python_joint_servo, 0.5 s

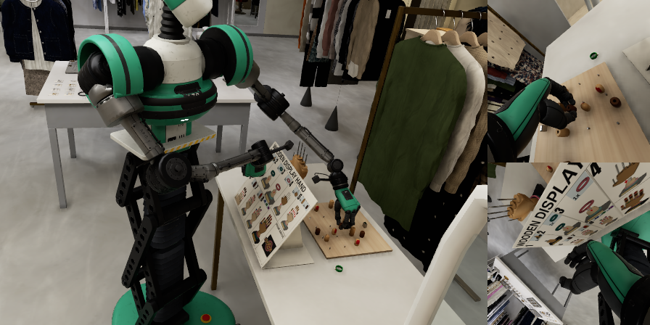R joints 40 -7 -87 80 82 -64 95, 99 291 259, -88 46 -12, 22 18 -96, 28, tips 15 25 124, 21 69 125, 4 68 125, -12 69 122, -28 71 109. L joints 5 49 -21 57 101 -31 -64, 419 482 52, 5 0 -100, -95 31 -5, 11, tips 15 -32 124, 24 -58 125, 6 -59 126, -10 -43 56, -22 -41 51. Torso joints 453. Base. Camera 909 -697 937, -57 67 -48, 72 69 10
right.servo_j([0.707, -0.122, -1.515, 1.401, 1.428, -1.120, 1.662])
right.gripper.move(0.028)
right.move_thumb(0.015, 0.025, 0.124)
right.move_index(0.021, 0.069, 0.125)
right.move_middle(0.004, 0.068, 0.125)
right.move_ring(-0.012, 0.069, 0.122)
right.move_little(-0.028, 0.071, 0.109)
left.servo_j([0.089, 0.854, -0.359, 0.990, 1.754, -0.537, -1.124])
left.gripper.move(0.011)
left.move_thumb(0.015, -0.032, 0.124)
left.move_index(0.024, -0.058, 0.125)
left.move_middle(0.006, -0.059, 0.126)
left.move_ring(-0.010, -0.043, 0.056)
left.move_little(-0.022, -0.041, 0.051)
torso.move(0.453)
base.move(0.000, 0.000, 0.000)

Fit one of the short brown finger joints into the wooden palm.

right.servo_j([0.707, -0.122, -1.516, 1.403, 1.426, -1.119, 1.664])
left.servo_j([-0.026, 0.924, -0.318, 1.118, 1.736, -0.488, -1.014])
left.gripper.move(0.000)
left.move_thumb(0.014, -0.039, 0.122)
left.move_index(0.023, -0.056, 0.124)
left.move_middle(0.006, -0.054, 0.124)
left.move_little(-0.021, -0.041, 0.052)
